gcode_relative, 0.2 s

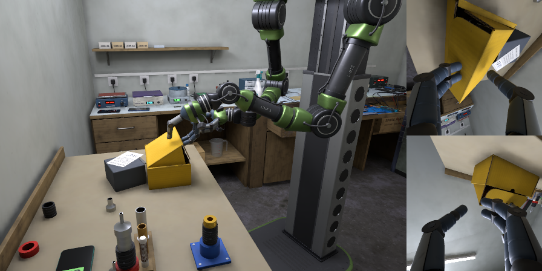R 443 -225 132, 98 -1 -20, -6 95 -32, 24, tips 0 -21 146, 12 20 147, -12 20 146. L 599 -82 148, 37 -39 -84, 91 -4 42, 45, tips 0 32 145, 12 -30 146, -12 -31 147. Base. Camera 980 751 485, -47 -81 -34, -86 50 0

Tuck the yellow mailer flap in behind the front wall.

T1 G91 G1 X0.0 Y0.0 Z0.0 A0.0 B0.0 C0.0 S24.5
T2 G91 G1 X-2.9 Y1.1 Z-4.4 A-1.4 B-4.8 C-0.4 S44.0
